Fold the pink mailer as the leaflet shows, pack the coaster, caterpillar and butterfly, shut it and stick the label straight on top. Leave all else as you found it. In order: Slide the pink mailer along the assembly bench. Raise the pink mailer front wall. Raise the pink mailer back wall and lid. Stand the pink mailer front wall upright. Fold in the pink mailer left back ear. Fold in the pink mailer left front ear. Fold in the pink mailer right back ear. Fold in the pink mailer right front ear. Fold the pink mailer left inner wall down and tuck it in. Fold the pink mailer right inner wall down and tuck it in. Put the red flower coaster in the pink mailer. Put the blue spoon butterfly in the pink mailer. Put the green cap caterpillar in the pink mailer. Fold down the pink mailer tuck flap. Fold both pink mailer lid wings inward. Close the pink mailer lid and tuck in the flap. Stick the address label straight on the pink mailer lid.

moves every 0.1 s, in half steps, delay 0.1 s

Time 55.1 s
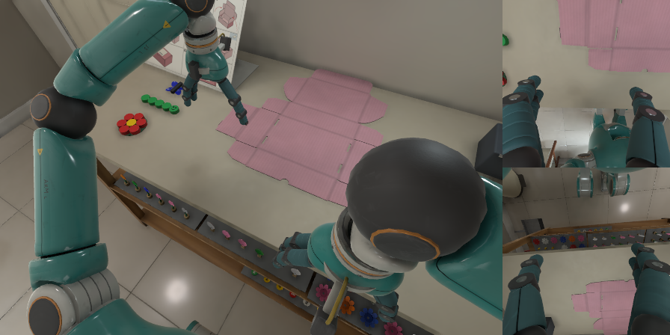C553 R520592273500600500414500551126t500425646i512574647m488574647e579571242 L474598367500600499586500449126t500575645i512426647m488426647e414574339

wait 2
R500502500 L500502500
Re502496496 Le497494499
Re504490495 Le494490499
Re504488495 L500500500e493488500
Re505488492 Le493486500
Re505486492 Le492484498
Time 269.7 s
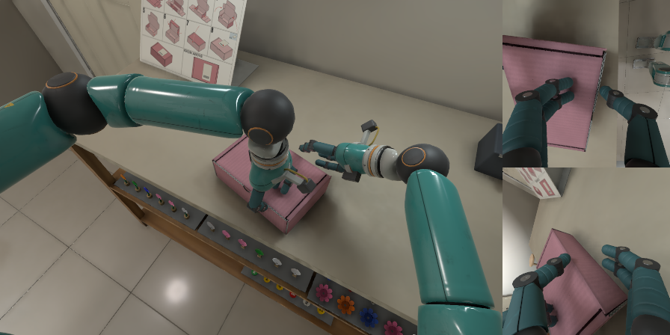C553 R530619350444557559573568504046t500468645i512531646m488531647e547587241 L504617320505600505436507424038t500529645i512473646m488474646e429564333

Li500500501
Li500498501m500498501
R503496498t500503500i500497500m500497500 L500498500t500503500i500495501m500495501
R519466493t500506499i500496500m500495499 L497468499500502500500i500494501m500494501
R535434485t500503500i500498500m500497500 L495436503499508498500e496460505
R542418481t500507499i500495500m500494499 L492436517501524494500i500498500m500499500
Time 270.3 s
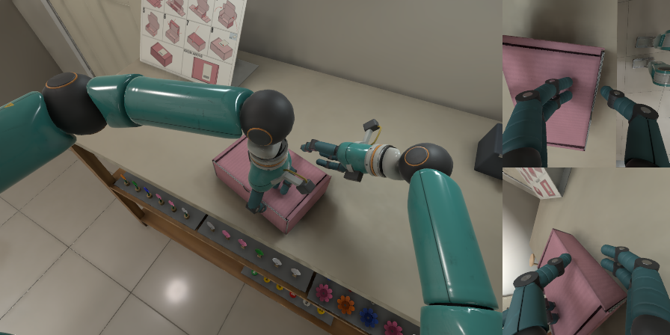C553 R531616349444557559573568504041t500470645i512529646m488529646e548586241 L504616320504600505435507424043t500531645i512471647m488470647e429563333

R540426480t500499501i500500501m500500501 L489458532504538491500
R526456489 L487478543503550489500
R510484496 L487486551503558489500
Ri500501500m500501500 L485488552503560486500i500501500
L487486551503560486500
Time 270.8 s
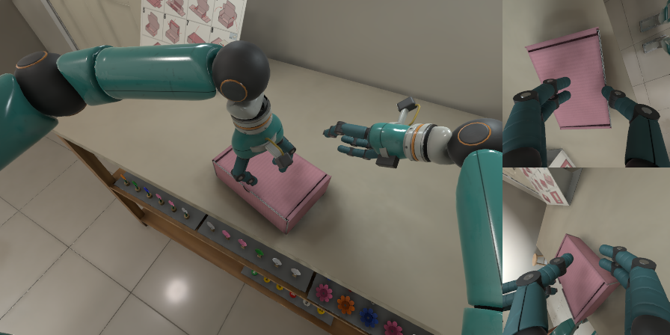C553 R539602345444557559573568504038t500472646i512527647m488527647e551578239 L501605329515599504413515453046t500532645i512469647m488469647e420558338

L487488551503560486500
L487488551503560486500
L485488552503560486500
L488486552503560486500e472498508
L488488552504560488500
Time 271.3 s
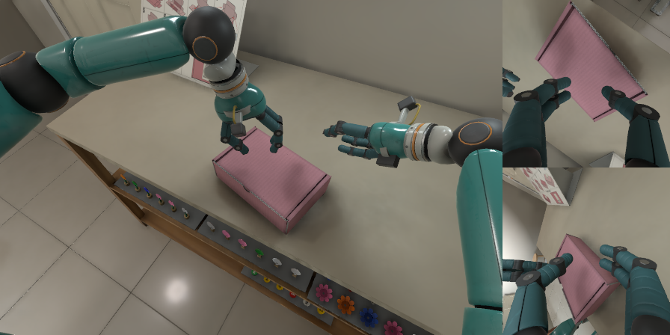C553 R539601345444557559573568504039t500471646i512528647m488527647e551578239 L497601344529596493405529512045t500532645i512470647m488469647e407560343

L487486551506560487500
L487490551505560485500
L488488552503560486500
L488488552504560488500
L489488547504556488500
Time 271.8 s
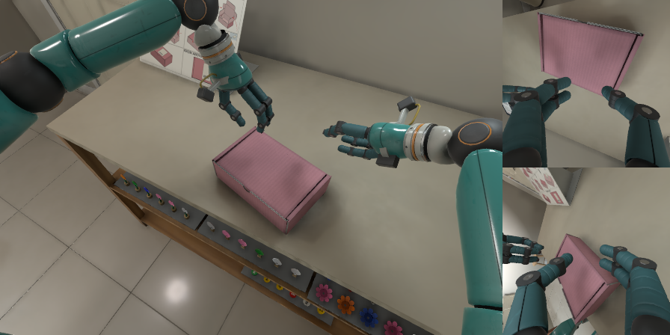C553 R539601345444557559573568504039t500471646i512528647m488527647e551578239 L494597356533592480427539556045t500532645i512470647m488469647e407560343

R500500500 L493494528502536492500
L498498508
hold
hold
B501499501
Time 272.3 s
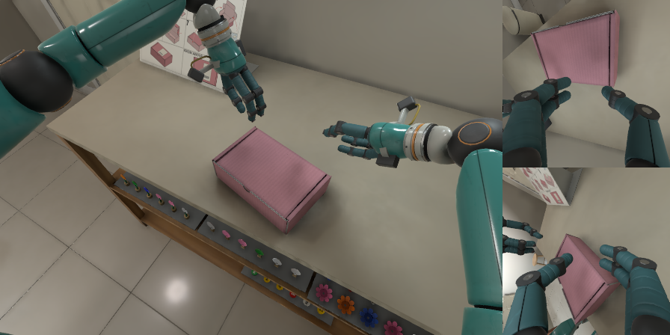C553 R539601345444557559573568504039t500471646i512528647m488527647e551578239 L493596362532590472447542574045t500532645i512470647m488469647e411559342

B508495507
B519488518
B526484525
L506506506500500500500 B524485523
B514491513
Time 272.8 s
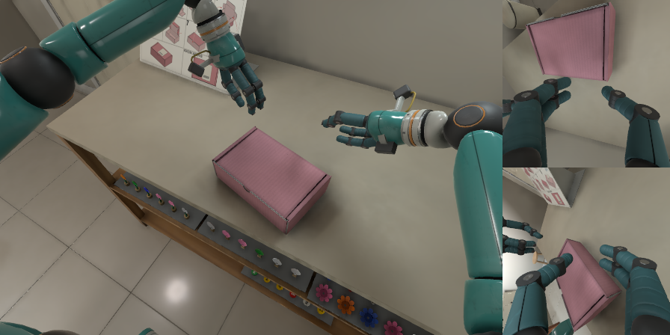C553 R541602356440557556573568508039t500471646i512528647m488527647e559578252 L494596370534591474443541571045t500532645i512470647m488469647e413559346

hold
L494494494
hold
hold
hold
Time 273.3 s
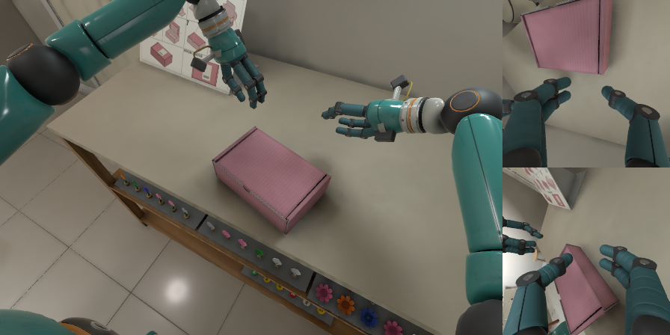C553 R541601358440557555573568509039t500471646i512528647m488527647e560578253 L493596372534590475442541570045t500532645i512470647m488469647e413559346

hold
hold
hold
L500500500
R502500499 L500500500t500498501i500503500m500503500
R517496489505498481500 Lt500490501i500512500m500512500
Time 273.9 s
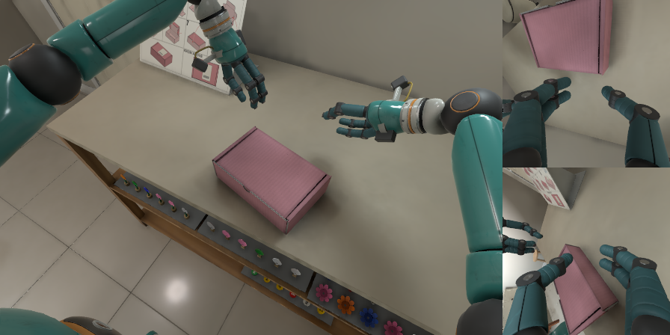C553 R541601358440557555573568509039t500471646i512528647m488527647e560578253 L493596372534591475442541571045t500532645i512470647m488469647e413559346

R539492476509496457500 Lt500488500i500513500m500513500
R550488467510494444500 Lt500487500i500513500m500513500
R550490467511494442500 Lt500494498i500505498m500505498
R550490467512494443500 Lt500498500i500503500m500503500
R550492467512494443500 Lt500495499i500504499m500504499
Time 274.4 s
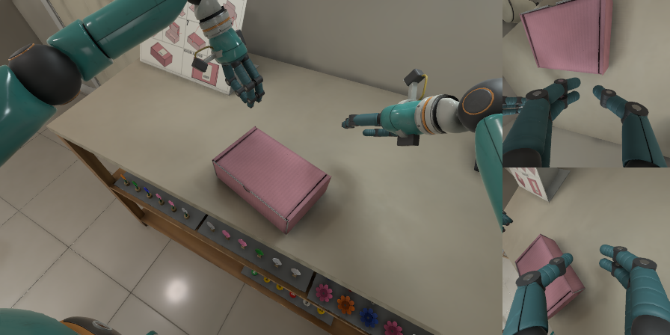C553 R553600352466573560594531517039t500471646i512528647m488527647e566573244 L493596372534590475442541570018t500518645i512484646m488483646e413559346

R550492467511494442500 Lt500487495i500511497m500511497
R550494467509494443500 Lt500499500i500501500m500501500
R554494466510494444500 Lt500502501m500499501
R559498466510494444500e516478446 Lt500505503
R564500467511494446500
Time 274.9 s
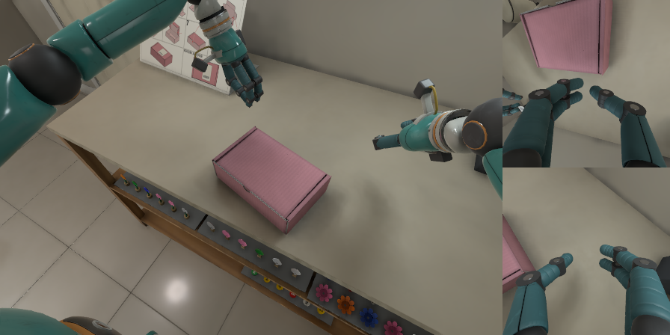C553 R570598342507573568593471522039t500471646i512528647m488527647e573565227 L493596372534590475442541570012t500515645i512486646m488486647e413559346

R571502466511494446500
R577506464511494446500
R584508465511494446500
R593512464510494447500
R597514463511494449500
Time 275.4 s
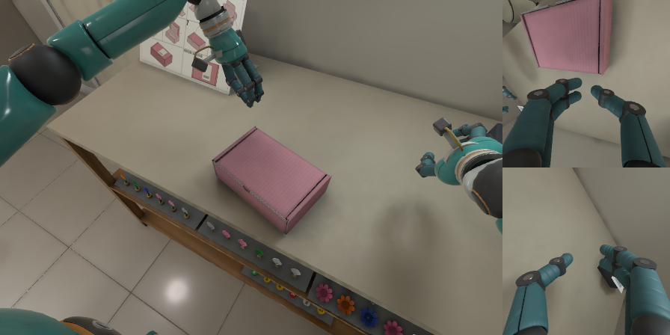C553 R590599334534557575569431522039t500471646i512528647m488527647e574564215 L493596372534590475442541570013t500516646i512486646m488486647e413559346

R602516463511494449500e499512453
R606518463511494449500e499520463
R610518465511496449500
R609518468512494450500
R603524484510494456500
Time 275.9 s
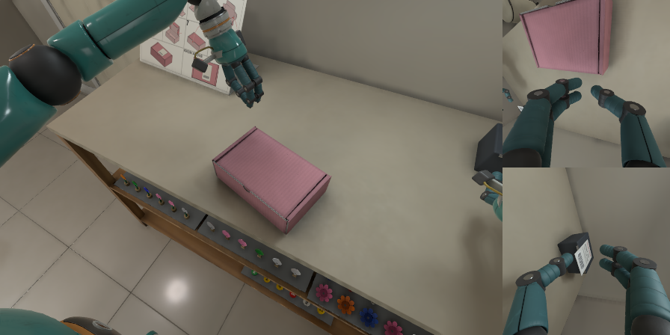C553 R622603323551525582523404515039t500471646i512528647m488527647e574573203 L493596372534591475442541570013t500516646i512486646m488486647e413559346

R590536501507498465500
R555530509505500481500
R520514506
hold
hold
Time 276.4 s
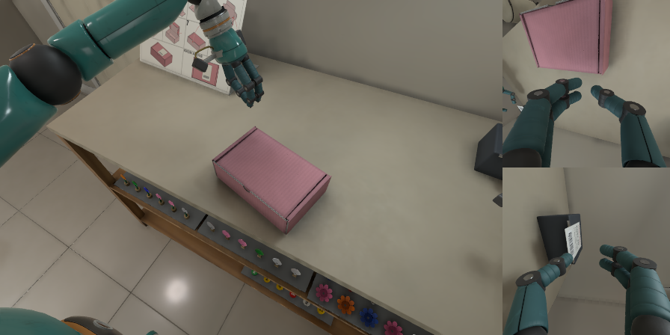C553 R635609323553514584508401512039t500471646i512528647m488527647e571588208 L493596372534591475442541570013t500516646i512486646m488486647e413559346

hold
R500500500
R503508505
R513528513
R521544522500498500500
R522544529
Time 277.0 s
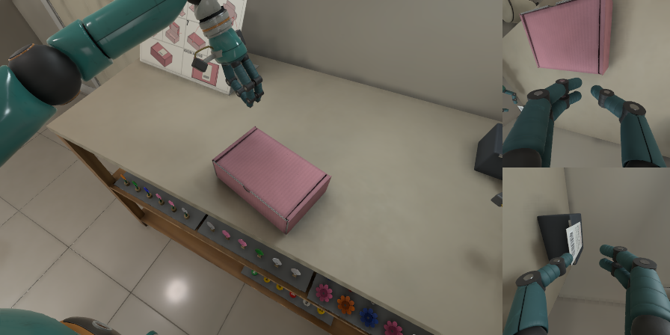C553 R636611325553514584508401511039t500471646i512528647m488527647e570590211 L493596372534591475442541570013t500516646i512486646m488486647e413559346

R523532530
R523518533
R519510531
R511504517
hold
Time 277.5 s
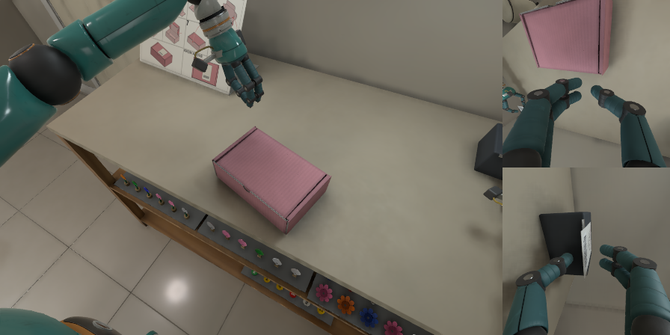C553 R642619334552514584508401512039t500471646i512528647m488527647e565596228 L493596372534591475442541570013t500516646i512486646m488486647e413559346

hold
hold
hold
hold
R499500498
hold
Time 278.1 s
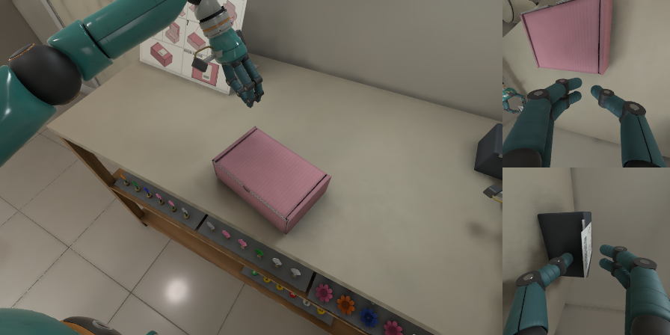C553 R642619334552514584508401512039t500471646i512528647m488527647e565596228 L493596372534591475442541570013t500516646i512486646m488486647e413559346

hold
hold
R501502502t500506500i500495500m500495500
hold
R500502504i500495500m500495500
Rt500506500i500495500m500495500
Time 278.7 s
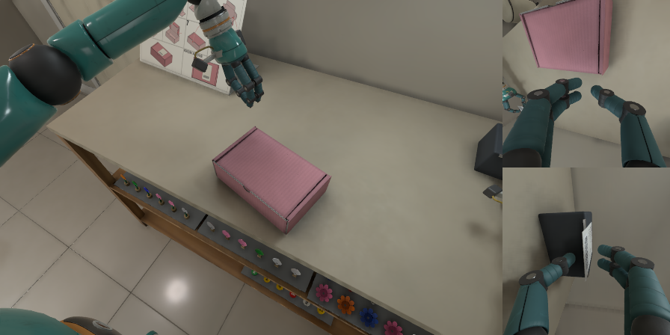C553 R642620334552514584508401512031t500476646i512524647m488524647e565596228 L493596372534591475442541570013t500516646i512486646m488486647e413559346

Rt500506500i500495500m500495500
Rt500506500i500495500m500495500
Rt500506500i500495500m500495500
Rt500506500i500495500m500495500
Rt500506500i500495500m500495500
